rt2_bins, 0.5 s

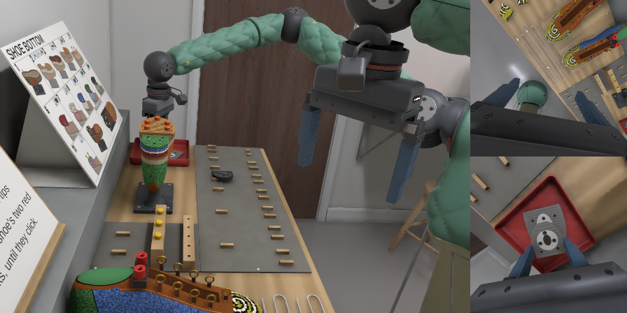R 471 -859 57, 0 1 -100, 91 41 0, 58. L 770 -116 317, 0 0 -100, 0 -100 0, 110. Camera 1215 81 524, -70 -59 -40, -67 73 10

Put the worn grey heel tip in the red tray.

0 129 128 120 128 128 128 148 128 128 128 128 128 128 0
